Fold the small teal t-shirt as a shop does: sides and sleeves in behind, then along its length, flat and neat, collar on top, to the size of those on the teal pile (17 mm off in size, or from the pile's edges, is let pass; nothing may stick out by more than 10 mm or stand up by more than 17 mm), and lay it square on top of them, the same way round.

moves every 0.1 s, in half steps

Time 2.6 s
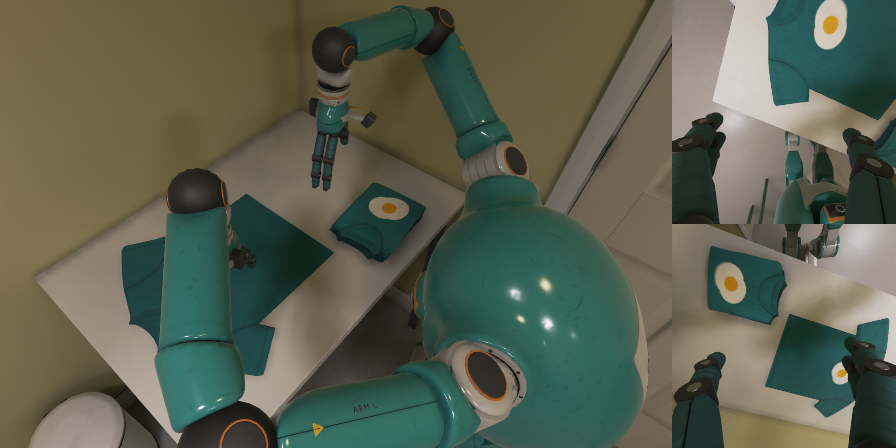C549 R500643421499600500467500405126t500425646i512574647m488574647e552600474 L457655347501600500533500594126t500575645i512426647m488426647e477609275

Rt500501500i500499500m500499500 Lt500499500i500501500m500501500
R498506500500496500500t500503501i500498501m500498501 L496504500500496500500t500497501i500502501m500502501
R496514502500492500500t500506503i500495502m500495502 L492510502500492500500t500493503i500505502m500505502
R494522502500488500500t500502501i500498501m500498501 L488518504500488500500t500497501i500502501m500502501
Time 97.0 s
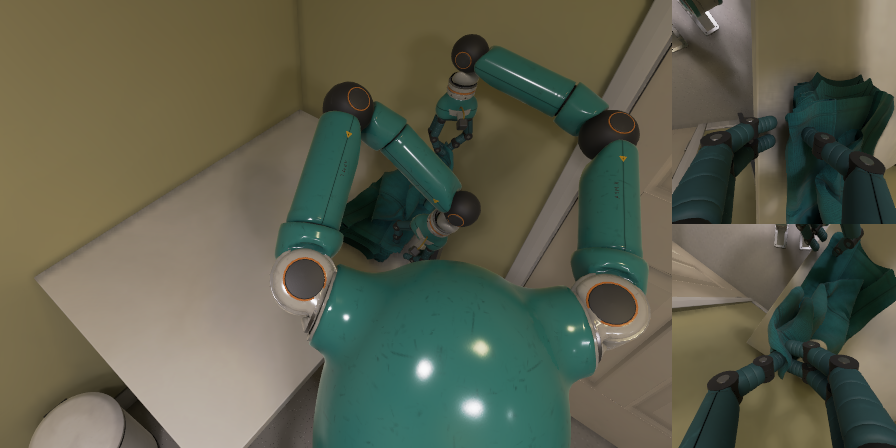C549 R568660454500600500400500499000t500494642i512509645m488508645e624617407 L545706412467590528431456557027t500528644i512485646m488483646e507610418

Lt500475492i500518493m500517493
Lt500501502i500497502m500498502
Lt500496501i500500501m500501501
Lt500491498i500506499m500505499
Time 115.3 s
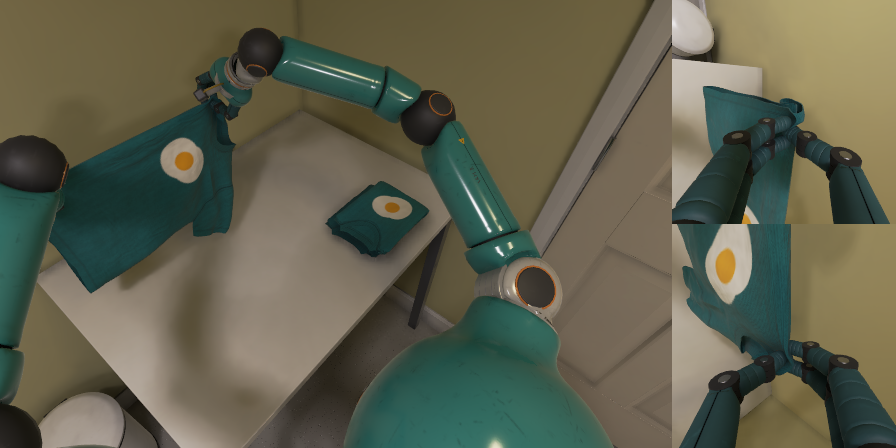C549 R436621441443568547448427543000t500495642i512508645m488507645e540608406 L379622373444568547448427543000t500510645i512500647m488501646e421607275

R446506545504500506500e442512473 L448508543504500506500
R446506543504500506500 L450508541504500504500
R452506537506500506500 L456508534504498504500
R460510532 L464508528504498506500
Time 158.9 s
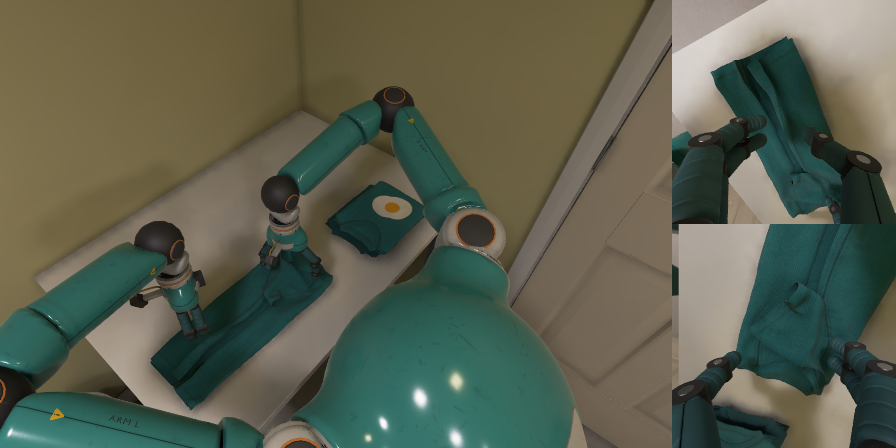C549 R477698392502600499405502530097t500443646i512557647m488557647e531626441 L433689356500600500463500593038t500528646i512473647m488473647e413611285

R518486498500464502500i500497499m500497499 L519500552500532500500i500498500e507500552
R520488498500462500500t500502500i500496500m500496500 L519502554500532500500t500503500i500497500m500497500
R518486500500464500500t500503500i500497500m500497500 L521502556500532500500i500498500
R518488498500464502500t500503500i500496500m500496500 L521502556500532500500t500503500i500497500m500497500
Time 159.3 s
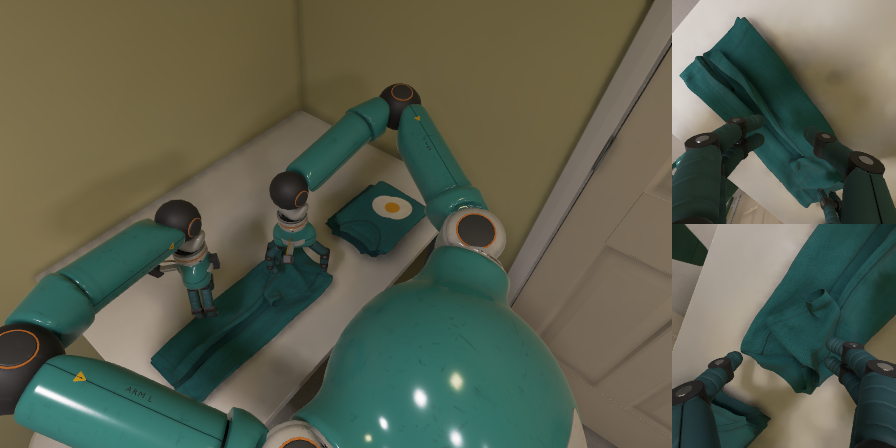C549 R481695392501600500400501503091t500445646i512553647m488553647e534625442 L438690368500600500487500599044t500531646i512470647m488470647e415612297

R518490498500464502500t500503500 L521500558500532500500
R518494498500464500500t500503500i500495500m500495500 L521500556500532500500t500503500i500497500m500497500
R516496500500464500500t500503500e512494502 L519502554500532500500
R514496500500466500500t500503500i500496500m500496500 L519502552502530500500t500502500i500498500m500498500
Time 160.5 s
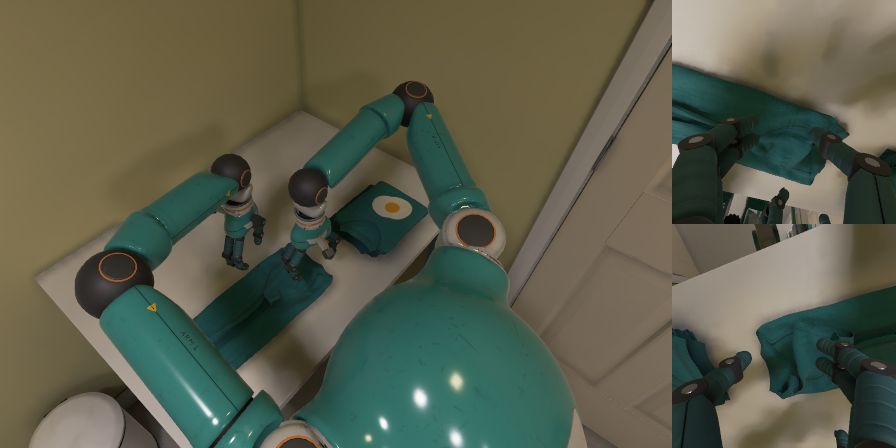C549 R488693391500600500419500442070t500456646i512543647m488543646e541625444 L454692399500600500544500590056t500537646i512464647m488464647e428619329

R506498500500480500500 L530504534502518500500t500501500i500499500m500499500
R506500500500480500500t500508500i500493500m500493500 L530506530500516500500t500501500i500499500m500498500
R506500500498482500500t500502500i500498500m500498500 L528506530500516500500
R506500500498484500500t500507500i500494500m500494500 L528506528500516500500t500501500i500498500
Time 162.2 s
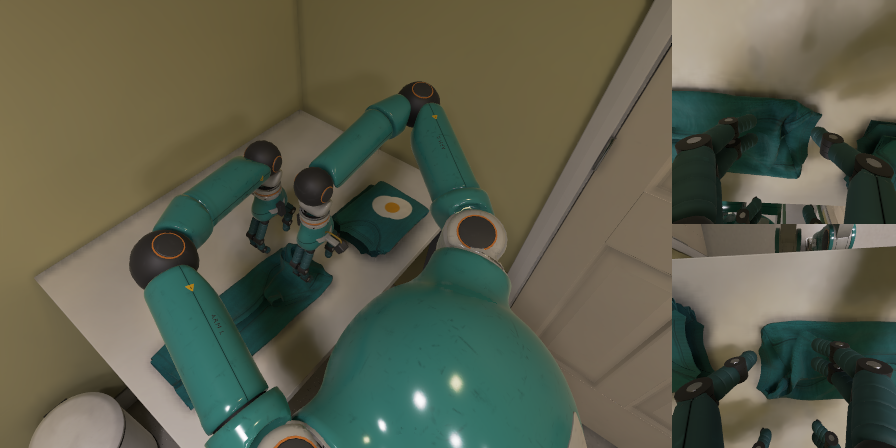C549 R491692391500600500436500423060t500461646i512538647m488538647e544625444 L466694411500600500564500577059t500539645i512462646m488463647e440624342

R494500502 L490500500 B499505490
R492500504500496500500 L488500498500496500500 B499506489
R492500502500494500500 L488500498500494500500 B499507487
R490500502500494500500 L486500498500494500500 B499508485
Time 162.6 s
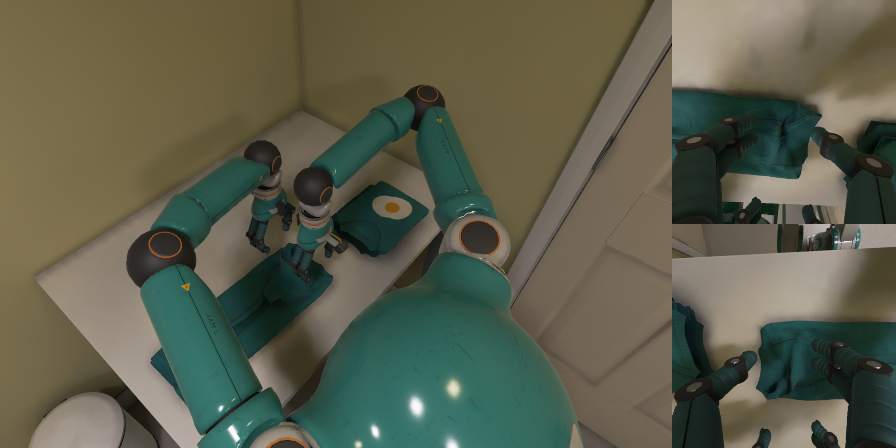C549 R491692391500600500437500423060t500461646i512538647m488538647e547625441 L466694412500600500564500577059t500539645i512462646m488463647e439624342

R490500504500494500500 L484500498500494500500 B498509484
R488500506500492500500 L484500498500492500500 B498510483
R488500504500492500500 L484500496500492500500 B498510481
R486500504500492500500 L482500496500492500500 B498511479
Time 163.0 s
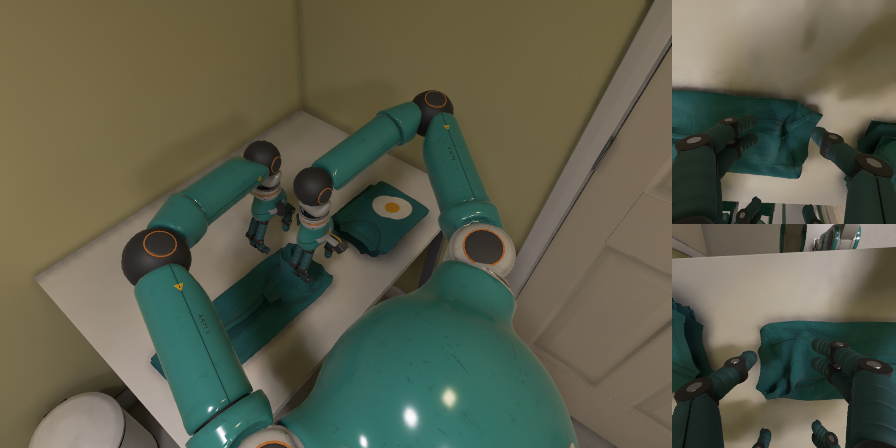C549 R491692391500600500437500423060t500461646i512538647m488538647e550626437 L466694411500600500564500577059t500539645i512462646m488463647e437624343

R486500504500492500500 L480500498500492500500 B498511479
R486500504502492500500 L480500498500492500500 B498512478
R486500506502490500500 L478500498500490500500 B498512477
R484500506500490500500 L478500496500490500500 B498512477
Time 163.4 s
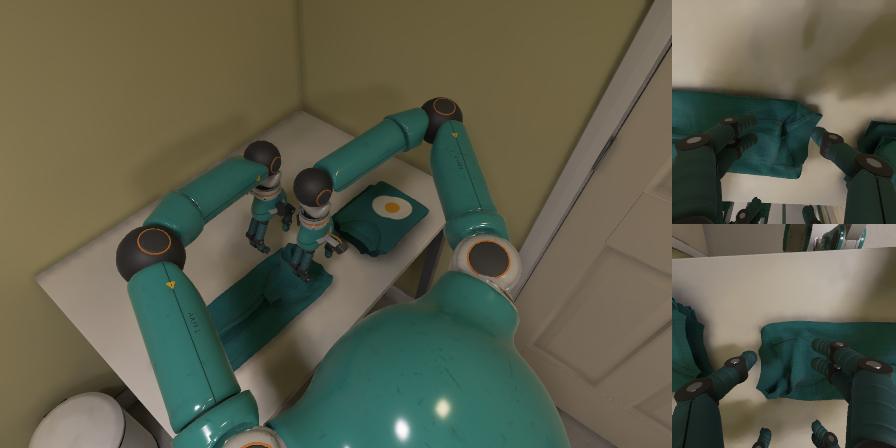C549 R491692391500600500437500423060t500461646i512538647m488538647e554626431 L466694411500600500563500577059t500539645i512462646m488463647e435624344

R484500506500490500500 L478500496500490500500 B498512477
R484500506500490500500 L480500498500492500500 B497513477
R484500504500492500500 L478500498500490500500 B497513476
R484500504500492500500 L478500496500490500500 B498513476
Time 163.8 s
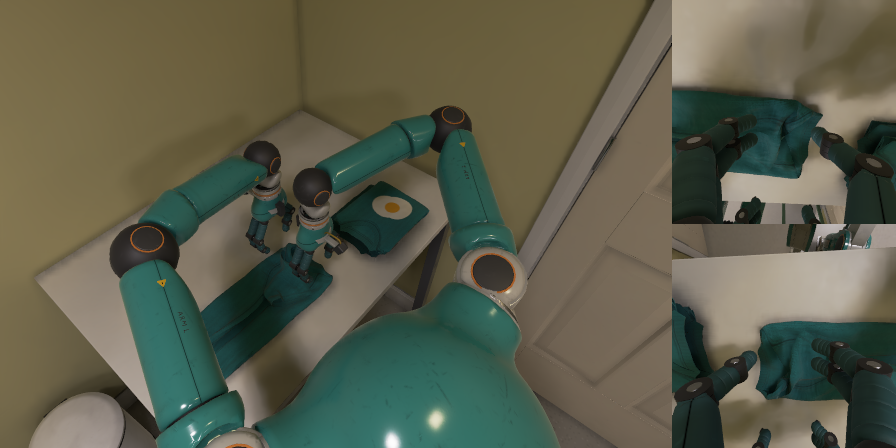C549 R491692391500600500436500423060t500461646i512538647m488538647e557627425 L466694411500600500563500577059t500539645i512462646m488463647e432624345

R486500506500490500500 L478500496500492500500 B498512476
R486500506500490500500 L478500498500492500500 B498512477
R486500506500492500500 L480500498500490500500 B498512478
R486500504500492500500 L480500496500490500500 B498511479
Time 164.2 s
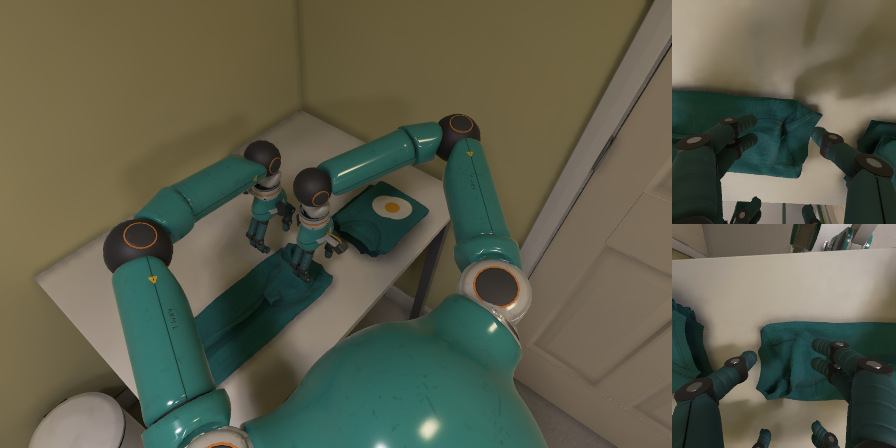C549 R490692391500600500436500423060t500461646i512538647m488538647e560628419 L466694411500600500563500577059t500539645i512462646m488463647e429624347

R486500504500492500500 L480500496500492500500 B498511480
R488500506500492500500 L484500498500492500500 B498510481
R488500504500492500500 L484500498500494500500 B498510482
R490500504500494500500 L486500498500494500500 B498509483
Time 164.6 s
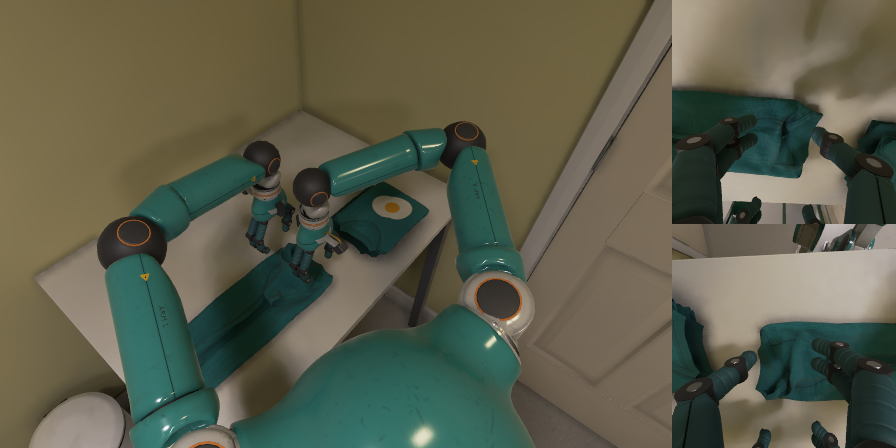C549 R491692391500600500437500423060t500461646i512538647m488538647e562628414 L466694411500600500564500577059t500539645i512462646m488463647e427624348

R490500504500494500500e492492498 L486500498500494500500 B499508484
R490500504500494502500e494492498 L488500500500494500500 B499507486
R492500504e496500500 L490500500500496500500 B499506488
R494500502500496500500 L490500498500496500500 B499505490
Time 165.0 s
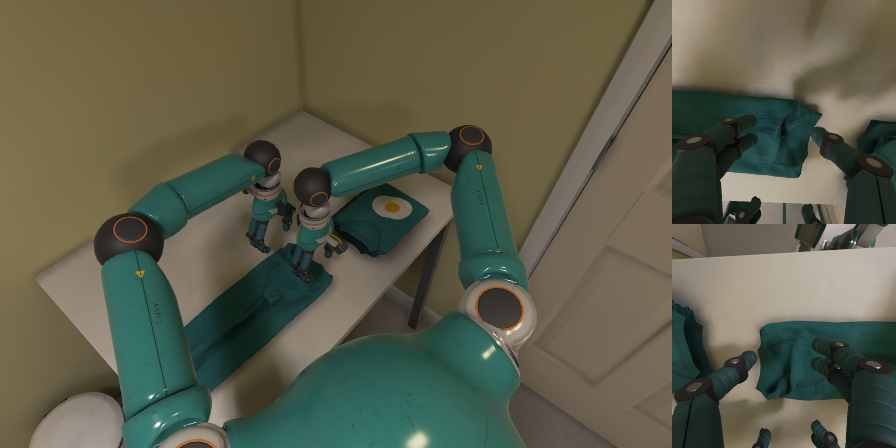C549 R491692391500600500436500423060t500461646i512538647m488538647e564627410 L466694411500600500564500577059t500539645i512462646m488463647e425624349

R496500502 L492500498500496500500 B499505492
R496500502500498500500 L494500500 B499504493
R496500500500498500500 L496500500500498500500 B499502495
hold
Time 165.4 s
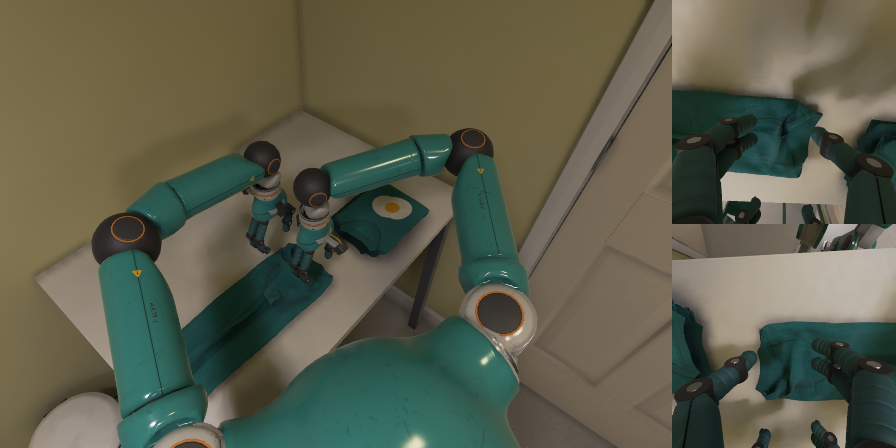C549 R491692391500600500436500423060t500461646i512538647m488538647e564628408 L466694411500600500564500577059t500539645i512462646m488463647e424624350

hold
hold
L498500500
hold
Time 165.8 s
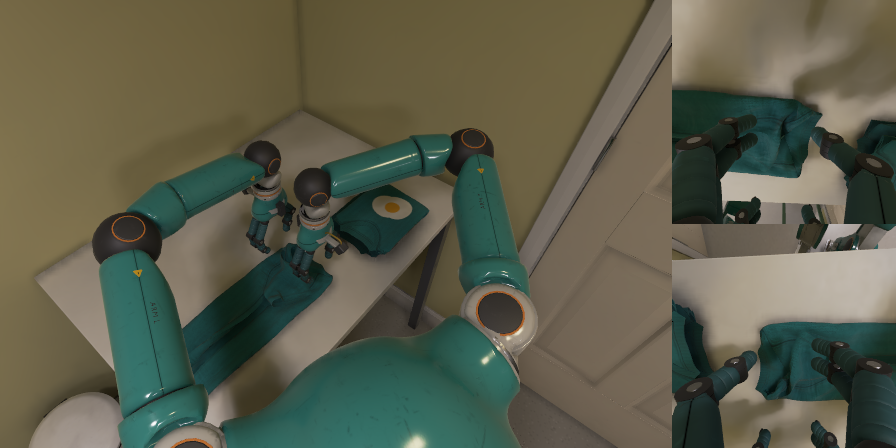C549 R491692391500600500436500423060t500461646i512538647m488538647e564628408 L466694411500600500564500577059t500539645i512462646m488463647e424624350

hold
R498512498 L502512500
R496524496 L502526502
R494534496 L502534502
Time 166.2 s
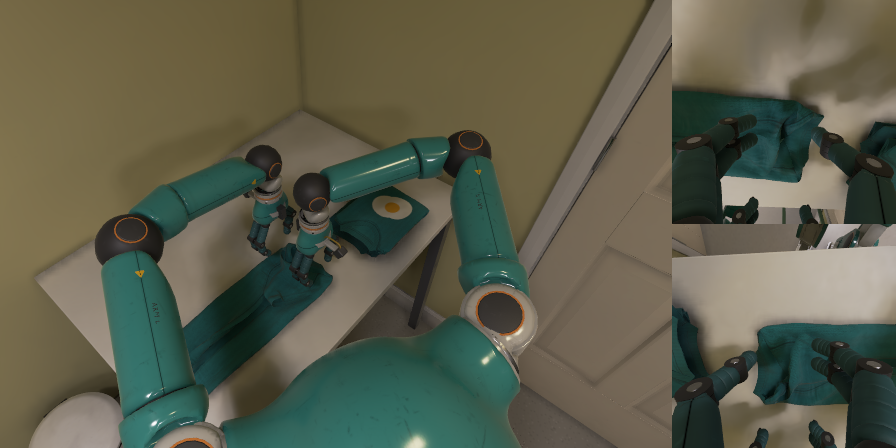C549 R490696390500600500436500423060t500461646i512538647m488538647e563629408 L466697411500600500564500577059t500539645i512462646m488463647e425625350

R494536494 L504536502
R494536494 L504538500
R496536496 L502536500
R498534498 L502532502
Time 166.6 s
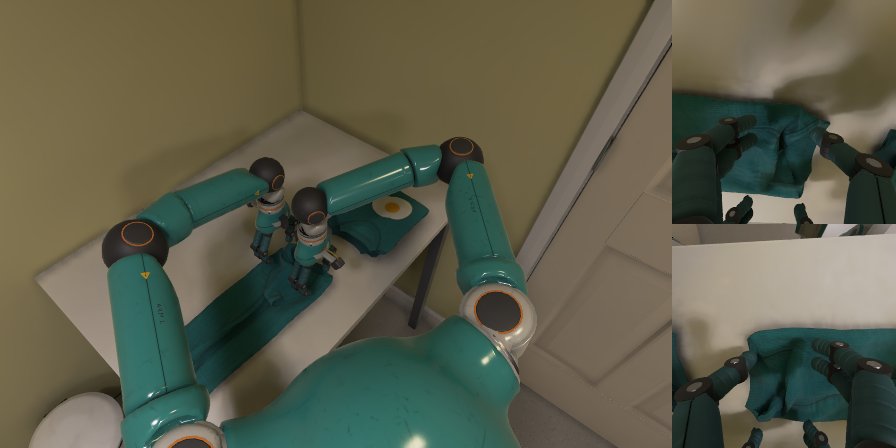C549 R489703389500600500436500423060t500461646i512538647m488538647e561634409 L467705411500600500564500577059t500539645i512462646m488463647e425629351

R498528498 L502530502
R498524498 L500524500
R500522500 L500520500
R500518500 L500518500
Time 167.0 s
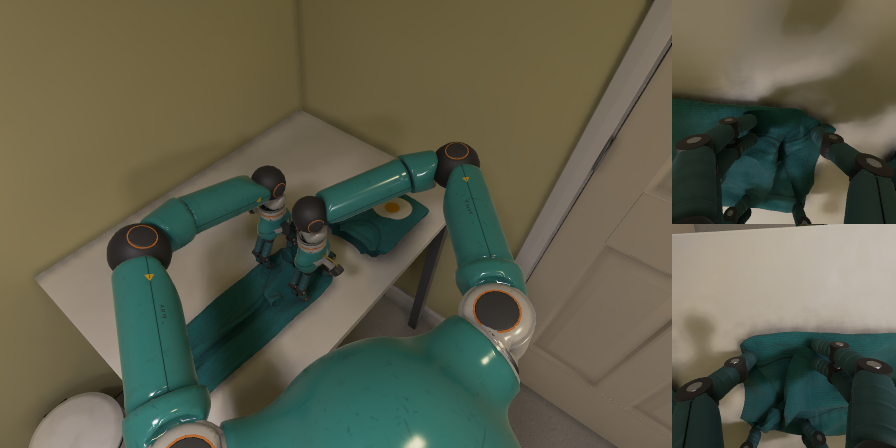C549 R489709389500600500436500423060t500461646i512538647m488538647e560637410 L467710412500600500564500577059t500539645i512462646m488463647e425632352

R500514500 L500514500
R500510500 L500510500
R500508500 L500508500
Lm500499500
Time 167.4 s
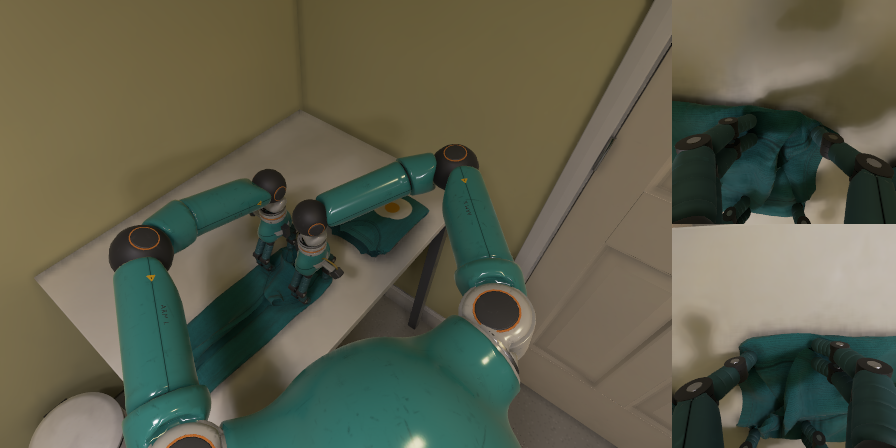C549 R489711389500600500436500423060t500461646i512538647m488538646e560638410 L467712412500600500564500577060t500539645i512462646m488462647e425634352

hold
hold
R500504502498500502500 L500506500496500502500
R500506502496500502500 L500508500494500504500
Lm500499500
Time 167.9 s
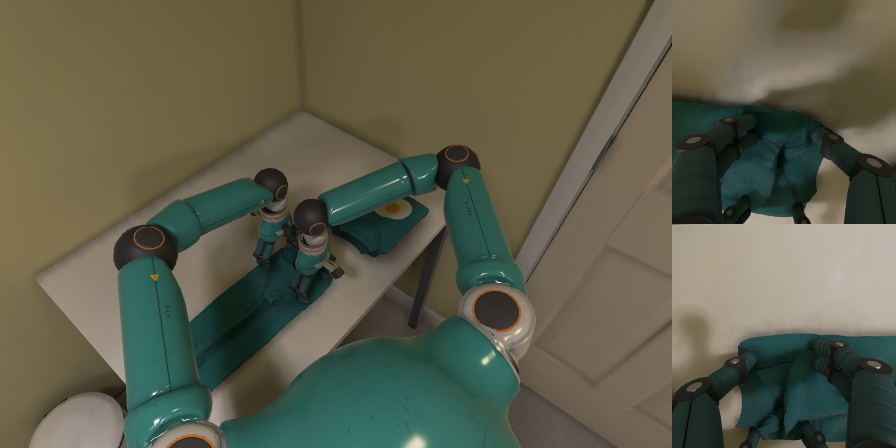C549 R489711389499600498436498423060t500461646i512538647m488538646e561639410 L467713412498600498564503577060t500539645i512462646m488462647e427634353

hold
hold
Rt500502500i500498500m500498500 Lt500498500i500502500m500501500
Rt500507499i500495500m500495500 Lt500493500i500505500m500505500
Rt500511498i500492499m500492499 Lt500489498i500508499m500508499
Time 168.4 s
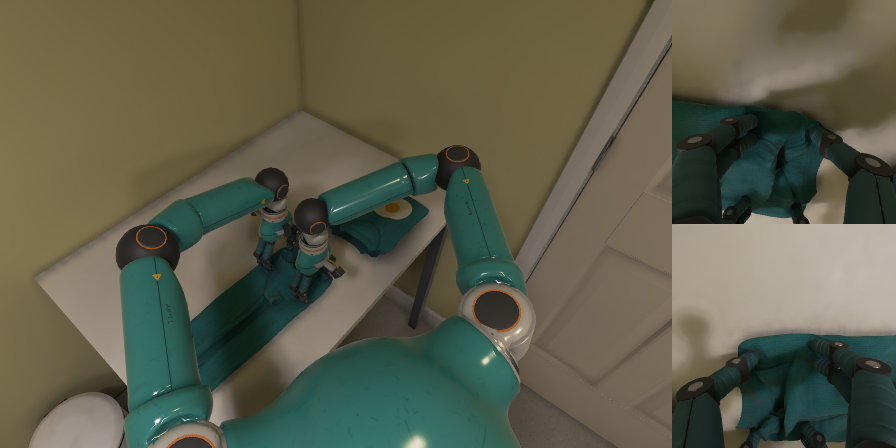C549 R489711389498600498436497423055t500465645i512536647m488537646e561639410 L467713412498600497564503577055t500536645i512464646m488463646e427634353

Rt500510498i500492499m500491499 Lt500489498i500508499m500509499
Rt500509499i500492499m500490499 Lt500490498i500509499m500510499
R502502500t500504500m500493500 Lt500495500i500506500
Ri500497500m500496500e502494500 Lt500498500i500503500m500505500
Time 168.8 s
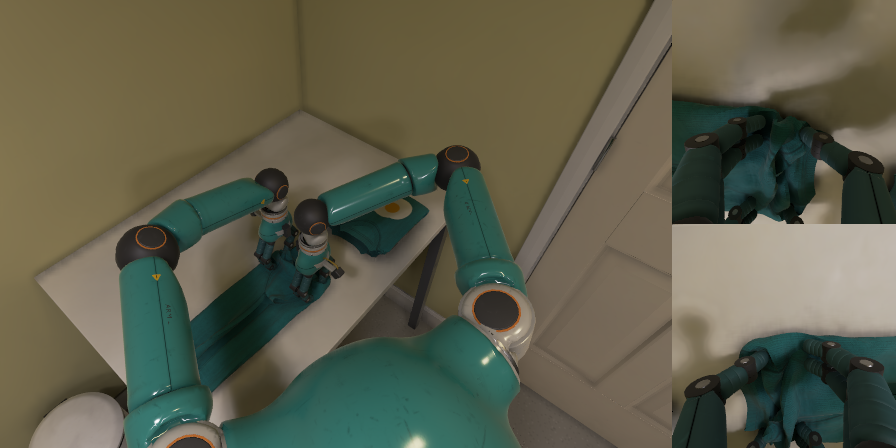C549 R489712389499600498436497423037t500474644i512528646m488529645e561639410 L467713411498600497564503577038t500526644i512472646m488470646e427635353

Rt500497501i500501501m500499501 Lt500503501i500499500m500502500
R500502502500500500500t500494501i500503501m500502501 Lt500506501i500496501m500499501
Rt500493501i500504501m500503501 Lt500507502i500496501m500498501
Rt500495501 Lt500506501i500496501m500498501
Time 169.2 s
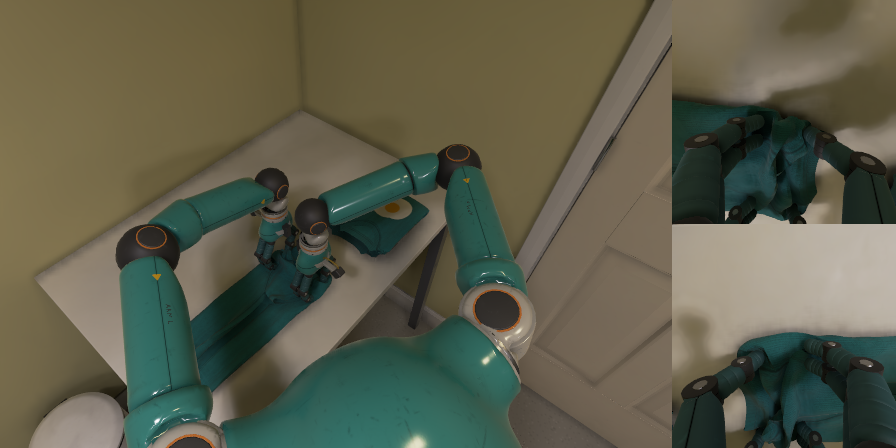C549 R489712389498600498436497423045t500469645i512530647m488530646e561638410 L467713412498600497564503577045t500531645i512470646m488469646e427634353

Rm500503501 Lt500505501i500496501m500498501
Rt500502500i500498500m500499500 Lt500500501i500499500m500501500
Rt500506499i500495499m500496500 Lt500497500i500502500
Rt500509498i500493498m500494499 Lt500492498i500505499m500504499
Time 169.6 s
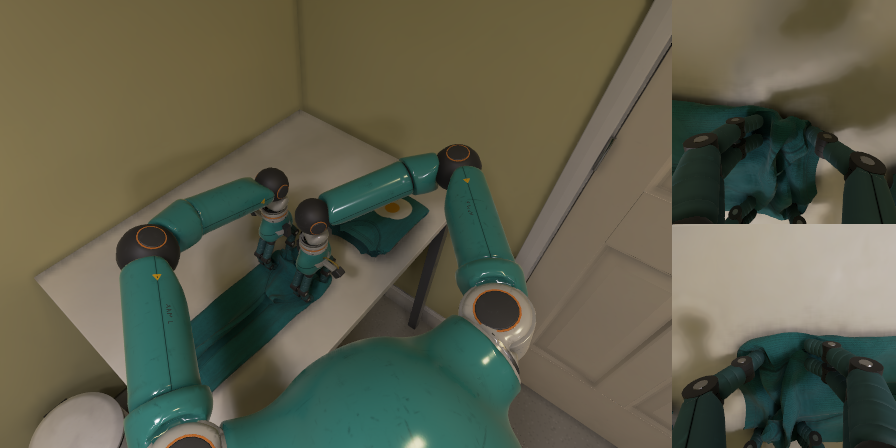C549 R489712389498600498436497423041t500471645i512529646m488530646e561638410 L467713412498600497564503577045t500532646i512470646m488469646e427634353

Ri500494499 Lt500489497i500508498m500507499
Rt500507499i500494499m500493499 Lt500487497i500510498m500510499
Rt500504500i500496500 Li500509499
Rt500505499i500495499m500493499 Lt500491498i500508499m500511499
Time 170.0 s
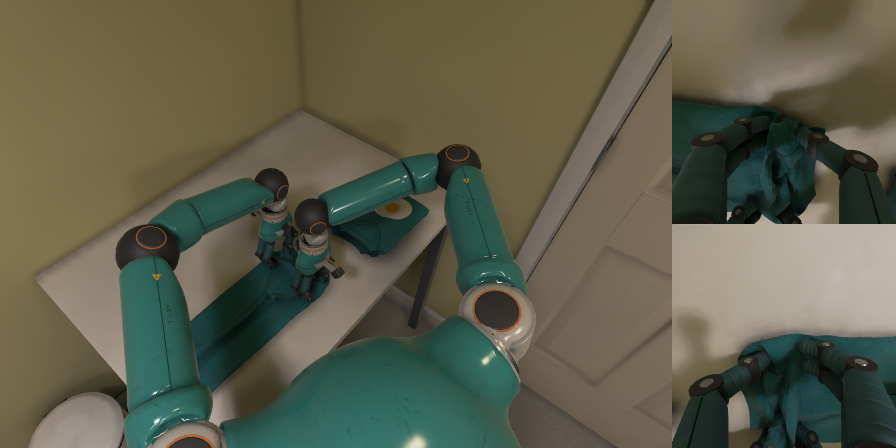C549 R489712389498600498436497423029t500478644i512523645m488525645e561638410 L467713411498600497564503577025t500520643i512479645m488475645e427634353

Rt500503500i500496500m500495500 Lt500495499m500508499
Rt500504500i500496500m500494500 Lt500497500i500503500
Lt500500501i500501501m500503500
Rt500505499i500495499m500493499 Lt500501501
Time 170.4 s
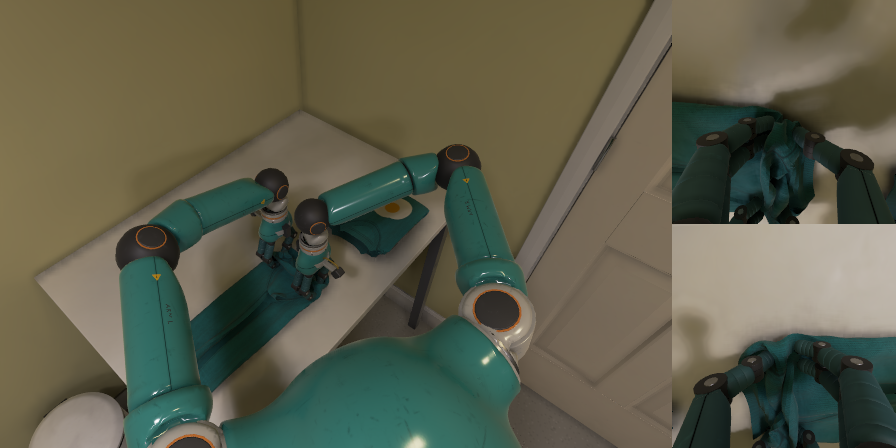C549 R489712389498600498436497423021t500482644i512519645m488522645e561638410 L467713411498600497564503577019t500517643i512482645m488479645e427634353

Li500500501m500502501
Rt500501500i500498500m500496500 Lt500502502
Rt500499501i500500501 Li500499501m500501501
Rt500497502m500499501 Lt500502501
Ri500501501m500500501
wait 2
Rt500499500i500501500
Rt500499501i500502501m500501501 Lm500503500
Rt500502500i500499500m500499500 Lt500497499i500502499
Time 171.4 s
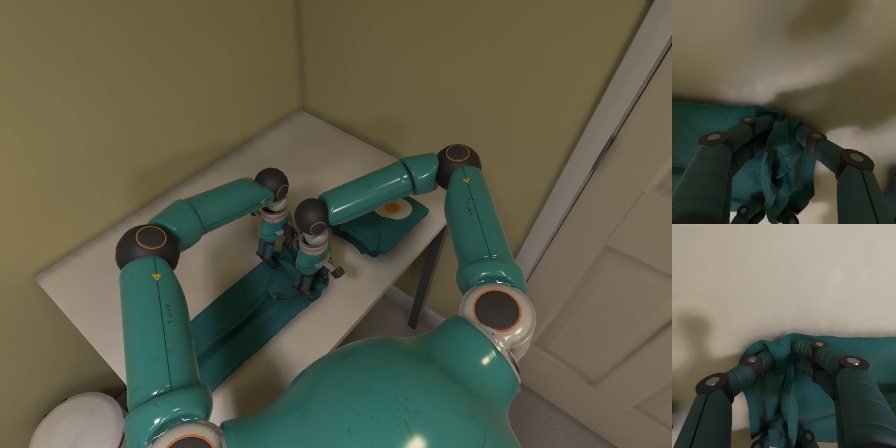C549 R489711389498600498436497423020t500481645i512517646m488519646e561638410 L467713411498600497564503577022t500520645i512482646m488479646e427634353

Rt500506498i500496499m500496499 Lt500492497i500506498m500506498
Lt500489496i500509497m500509497
Rt500506498i500495499m500495499 Lt500488496i500510497m500511497
Rt500508497i500494498m500492498 Lt500487495i500511496m500513496
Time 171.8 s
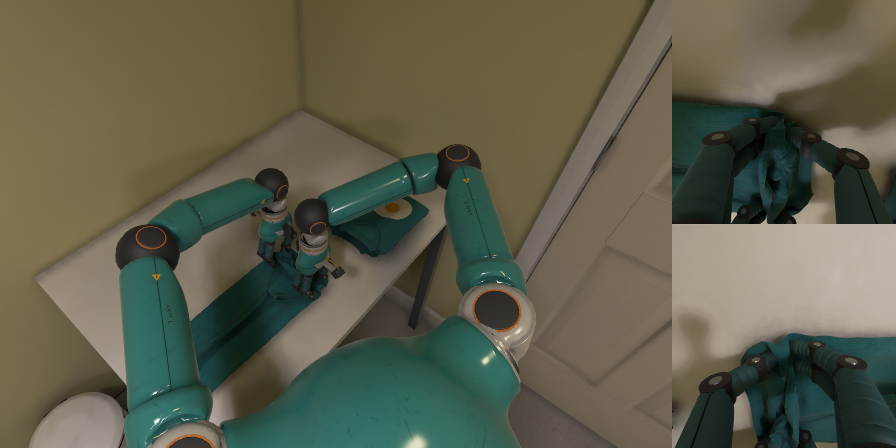C549 R489712389498600498436497423013t500486643i512514645m488518645e561638410 L467713411498600497564503577007t500511642i512488644m488485644e427634353

Rt500509496i500492497m500490497 Lt500487495i500511497m500511497
Rt500512495i500490496m500488496 Li500510497m500510497
Rt500513494i500489496m500488496 Lt500488495i500512496m500510497
Rt500515493i500487495m500486495 Lt500485492i500514494m500513495
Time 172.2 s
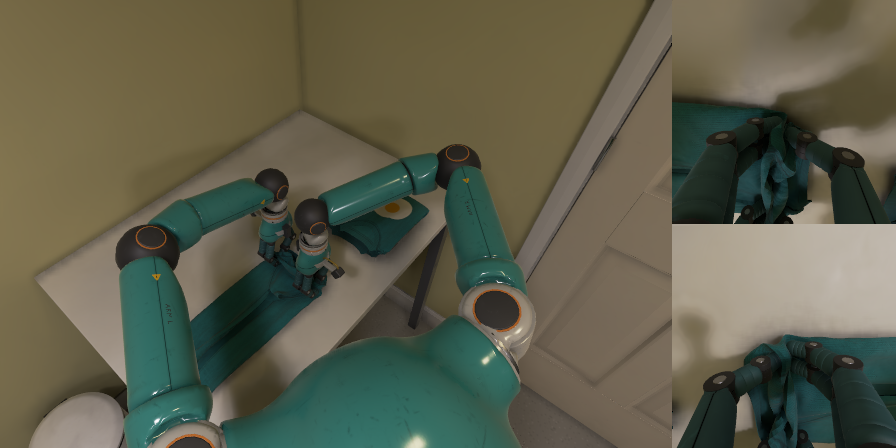C549 R489712389498600498436497423002t500492642i512510644m488512644e561638410 L467713411498600497564503577001t500508642i512491644m488489644e427634353

Rt500515492i500486495m500486495 Lt500484492i500515494m500513495
Rt500516492m500486495 Lm500513495
Ri500486494m500485494
Ri500486494 Lt500483491i500515493m500514494
Rt500516491i500486494
Rm500485494
hold
R500500500 L500500500
R500496500 L500496500498500502500
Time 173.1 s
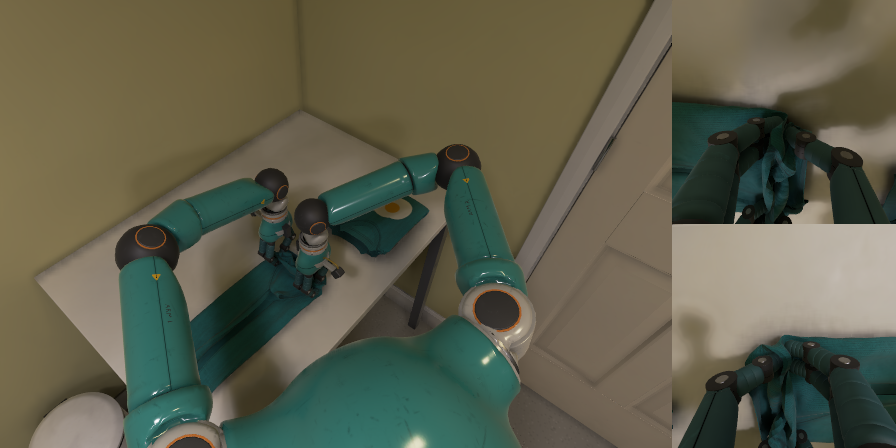C549 R489711389498600498436497423000t500493642i512508644m488511645e561638410 L467713411498600497564503577000t500508642i512491645m488490644e427634353

R498490498498500502500t500517491 L498490498
R496486496 L496486496i500516493
R494482492498500502500 L492480494498500502500
R490478488496500502500i500485493m500485493 L490476490
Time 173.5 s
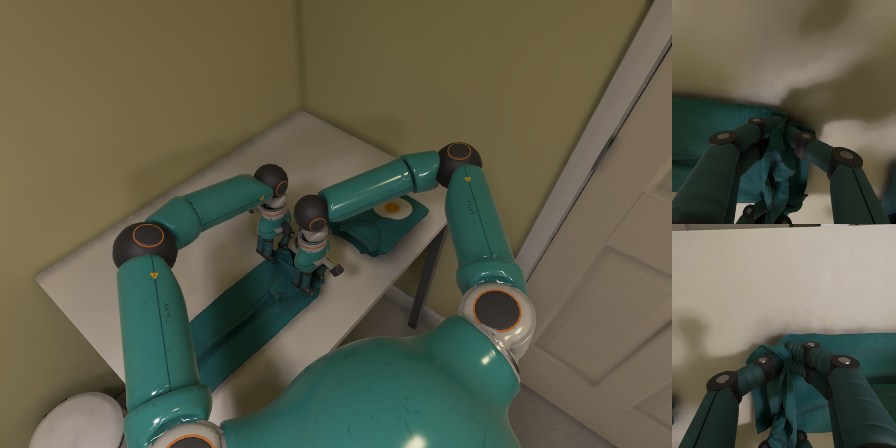C549 R488708388497600496437495423000t500493642i512509645m488511645e561637410 L466709410497600496564506577000t500508642i512491645m488491644e427633353

R488474488 L486472486
R486468484 L484468482
R480464478 L480464476
R474456472502500498500 L474456470502500498500
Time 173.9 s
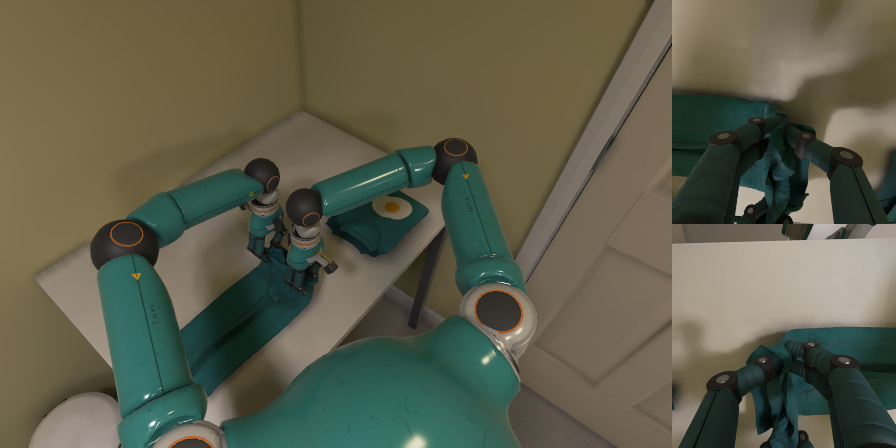C549 R484701384497600495437494423000t500493642i512508645m488510645e558634409 L462702406497600496564505577000t500508642i512491645m488491644e422627350

R470452468506500496500e452464491 L468452464504500496500
R466452462506500496500 L464450458506500496500
R466456462506500494500 L462456456506500496500
R468462464508500492500 L464462458506500494500e447474449
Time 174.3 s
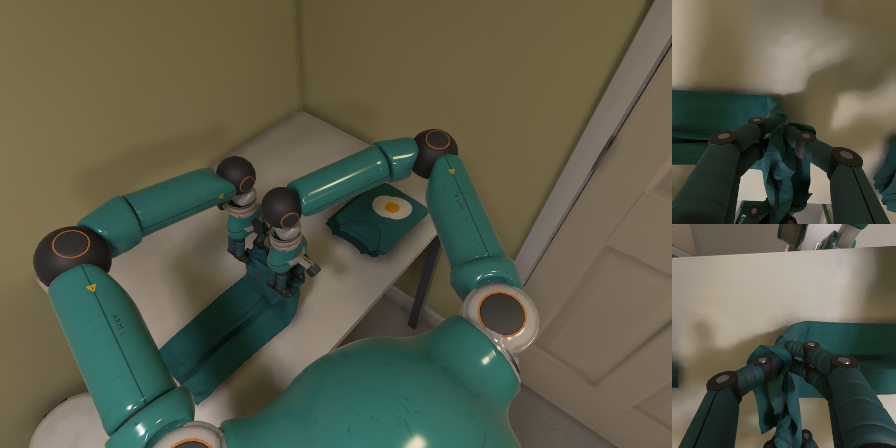C549 R477690376501600501436501423000t500493642i512508645m488510645e547627406 L454692397500600501564500577000t500508642i512491645m488491644e410620340

R470468466510500492500 L468468462508500492500e449476445
R470472468510500492500 L468474464510500490500
R472476470510500492500 L470478466510500490500
R476480472510500492500 L472482470510500492500
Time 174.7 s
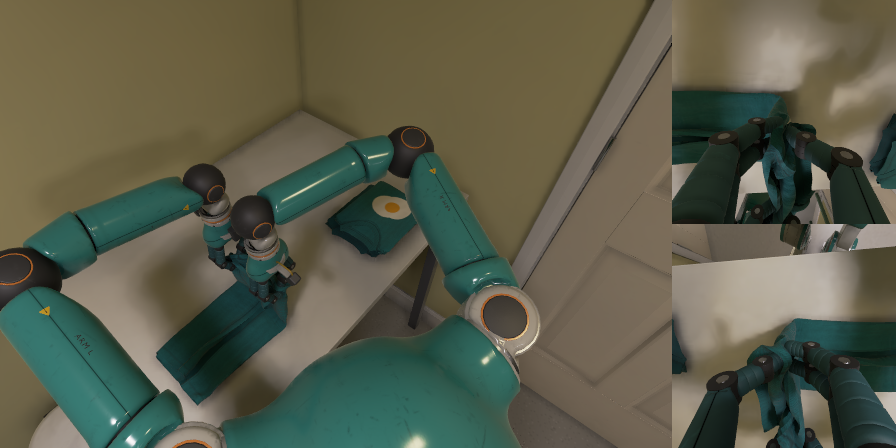C549 R471685369507599508437511423000t500493642i512508645m488510645e534622401 L447686389507599508563489577000t500508642i512491645m488491644e399617327

R478486476510500494500 L476486474508500494500
R482488478508500494500e462480474 L480488476506500494500
R488492484506500496500 L486492482506500494500
R494496494502500498500
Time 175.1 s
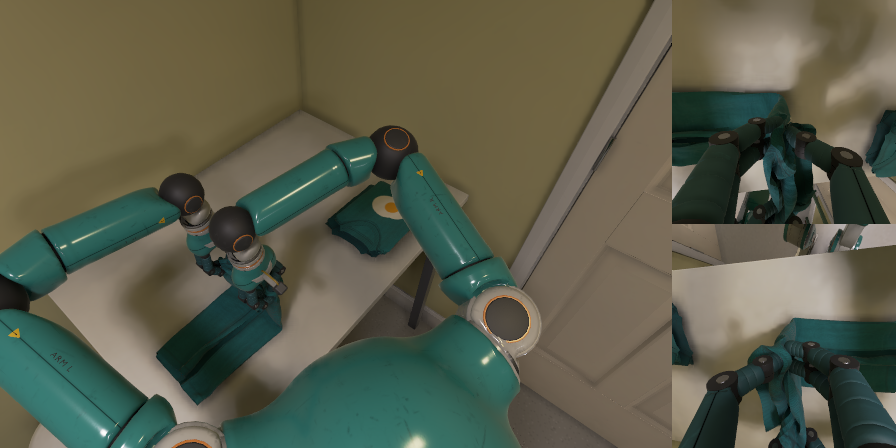C549 R467682365511598514437517424000t500493642i512508645m488510645e526618396 L444684385511598514563482576000t500508642i512492645m488491644e392616318

R498500500
hold
hold
hold
hold
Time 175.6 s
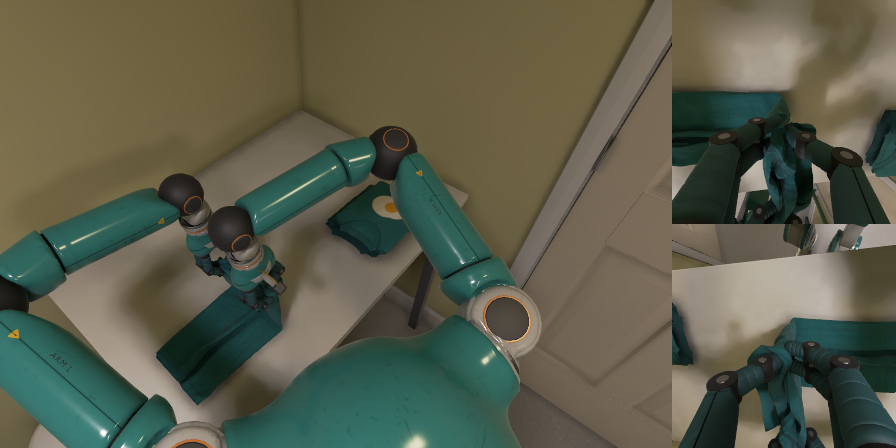C549 R467682365511599513437517424000t500493642i512508645m488510645e525618396 L444684385511598513563482576000t500508642i512492645m488491644e392617318

R494504492502500498500 L492504492502500498500
R486508482506500496500 L484508482506500496500
R478512476508500494500 L478512474508500494500
R476514472508500492500 L474514470508500494500
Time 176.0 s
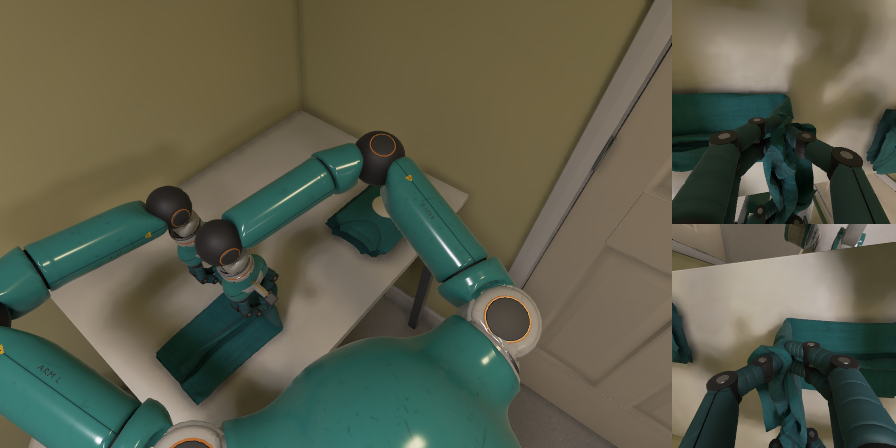C549 R464684361515597517438523425000t500493642i512508645m488510645e520618392 L440686381514597518562477575000t500508642i512492645m488491644e388618312

R474518470510500492500 L474518470508500492500
R474520470510500492500 L472522468510500492500
R472524468512500492500 L470526466512500492500
R470528466512500492500 L470528464512500490500
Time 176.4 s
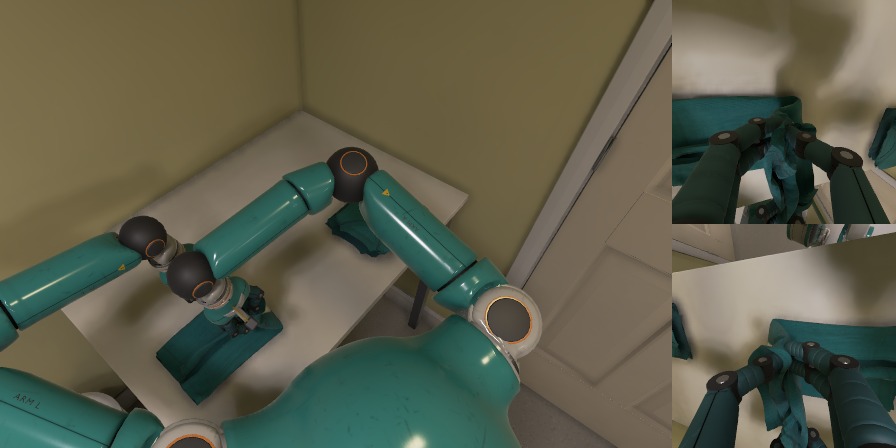C549 R458689354521594525440533427000t500493642i512508644m488510645e508620384 L434691374521595525560467573000t500508642i512492645m488491644e382622299

R470532466512500492500e443514445 L470532464510500490500
R470536466512500492500e447516443 L470536464510500490500t500482490
R474536468510500492500m500485494 L472536468510500492500
R476534472508500492500 L474534470510500492500
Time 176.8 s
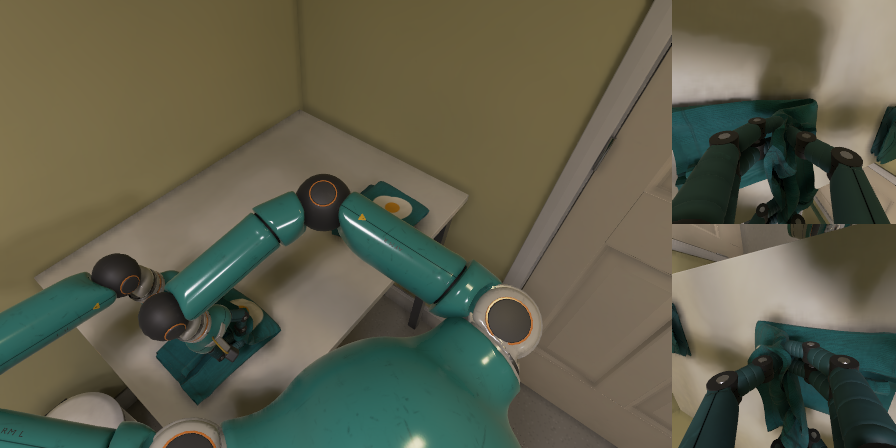C549 R452697347527590533442543430000t500493642i512508644m488510645e497624372 L428698367527591533557458570000t500508642i512492645m488491644e379626284

R480530476508500494500 L480530474508500494500
R482526478506500496500t500518490 L482528478506500496500
R486522482504500496500 L484522482506500496500
R488520486504500498500 L486520486504500496500
